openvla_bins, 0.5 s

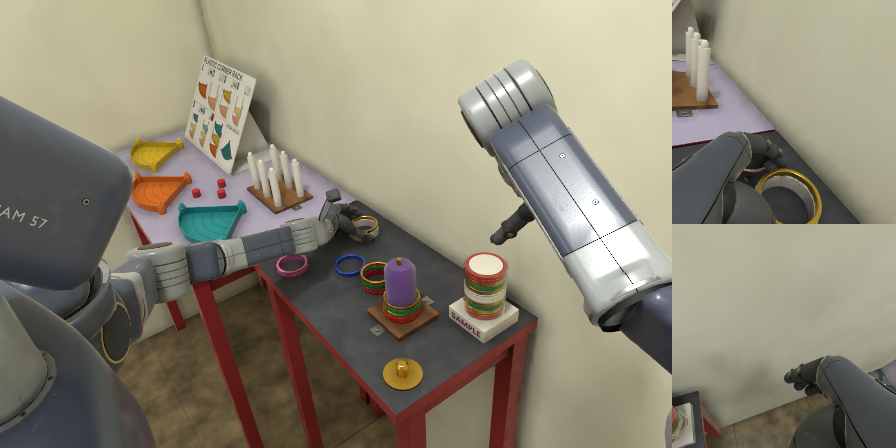R 259 26 628, -4 59 81, 98 17 -8, 96, tips 15 -12 123, 21 106 124, 4 106 125, -13 107 122, -28 104 102. L 63 4 1239, 81 26 52, 31 57 -76, 79, tips 15 0 124, 24 -94 125, 6 -94 126, -10 -40 66, -21 -39 59. Base. Camera 718, -12 -83 -55

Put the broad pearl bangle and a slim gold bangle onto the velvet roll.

128 128 128 128 128 128 255 128 128 128 128 128 128 128 128 128 128 128 128 128 128 128 128 128 128 128 128 128 134 128 116 128 128 135 128 128 135 127 128 128 126 128 128 126 128 128 128
